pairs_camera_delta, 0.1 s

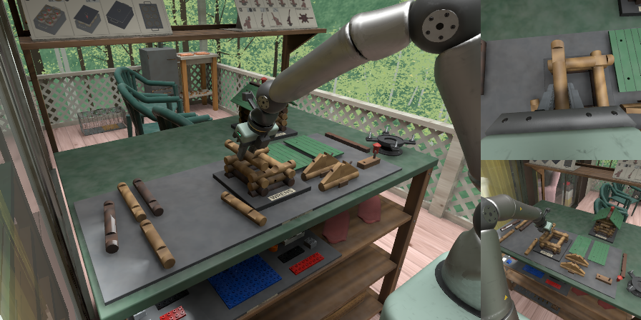R 16 -19 892, -27 58 77, 83 -26 49, 26. Camera 504, 0 -90 -44

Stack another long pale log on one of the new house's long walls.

position x=+2 y=+4 z=+3 grip=-10
